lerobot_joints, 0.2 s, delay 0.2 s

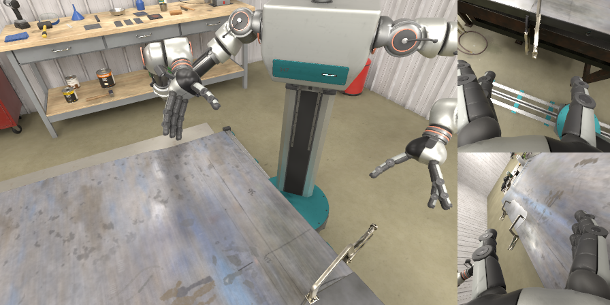R joints 32 42 -5 120 -116 72 -50, 589 -220 1135, 75 53 -41, 23 -78 -58, 126, tips 0 -75 145, 23 74 147, 0 74 147, -23 74 147. L joints 9 93 -28 133 -127 31 -55, 457 324 947, 67 -33 -67, -44 -90 0, 126, tips 0 76 145, 23 -101 131, 0 -74 147, -23 -101 131. Torso joints 698. Base. Camera 1096 94 1508, -71 -30 -64, -37 93 -4
{"right_j1.pos": 32.3, "right_j2.pos": 41.7, "right_j3.pos": -4.7, "right_j4.pos": 120.4, "right_j5.pos": -116.4, "right_j6.pos": 71.6, "right_j7.pos": -50.2, "right_grip.pos": 100, "right_thumb_x.pos": 0.0, "right_thumb_y.pos": -75.3, "right_thumb_z.pos": 145.1, "right_index_x.pos": 23.0, "right_index_y.pos": 73.6, "right_index_z.pos": 146.7, "right_middle_x.pos": 0.0, "right_middle_y.pos": 73.7, "right_middle_z.pos": 146.7, "right_ring_x.pos": -23.0, "right_ring_y.pos": 73.7, "right_ring_z.pos": 146.7, "left_j1.pos": 9.1, "left_j2.pos": 92.8, "left_j3.pos": -27.6, "left_j4.pos": 133.3, "left_j5.pos": -127.3, "left_j6.pos": 30.9, "left_j7.pos": -54.9, "left_grip.pos": 100, "left_thumb_x.pos": 0.0, "left_thumb_y.pos": 75.6, "left_thumb_z.pos": 145.0, "left_index_x.pos": 23.0, "left_index_y.pos": -100.7, "left_index_z.pos": 130.9, "left_middle_x.pos": 0.0, "left_middle_y.pos": -74.1, "left_middle_z.pos": 146.5, "left_ring_x.pos": -23.0, "left_ring_y.pos": -100.7, "left_ring_z.pos": 130.9, "t1.pos": 697.6, "forward.pos": 0.0, "left.pos": 0.0, "turn_left.pos": 0.0}

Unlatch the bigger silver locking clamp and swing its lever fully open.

{"right_j1.pos": 47.9, "right_j2.pos": 43.1, "right_j3.pos": -29.7, "right_j4.pos": 120.6, "right_j5.pos": -127.1, "right_j6.pos": 65.5, "right_j7.pos": -18.0, "right_grip.pos": 100, "right_thumb_x.pos": 0.0, "right_thumb_y.pos": -75.3, "right_thumb_z.pos": 145.1, "right_index_x.pos": 23.0, "right_index_y.pos": 73.6, "right_index_z.pos": 146.8, "right_middle_x.pos": 0.0, "right_middle_y.pos": 73.6, "right_middle_z.pos": 146.8, "right_ring_x.pos": -23.0, "right_ring_y.pos": 73.6, "right_ring_z.pos": 146.8, "left_j1.pos": 9.1, "left_j2.pos": 92.9, "left_j3.pos": -27.7, "left_j4.pos": 133.3, "left_j5.pos": -127.3, "left_j6.pos": 30.6, "left_j7.pos": -54.8, "left_grip.pos": 100, "left_thumb_x.pos": 0.0, "left_thumb_y.pos": 75.8, "left_thumb_z.pos": 144.9, "left_index_x.pos": 23.0, "left_index_y.pos": -103.1, "left_index_z.pos": 128.6, "left_middle_x.pos": 0.0, "left_middle_y.pos": -74.1, "left_middle_z.pos": 146.5, "left_ring_x.pos": -23.0, "left_ring_y.pos": -103.1, "left_ring_z.pos": 128.6, "t1.pos": 697.5, "forward.pos": -0.2, "left.pos": -0.1, "turn_left.pos": 0.0}
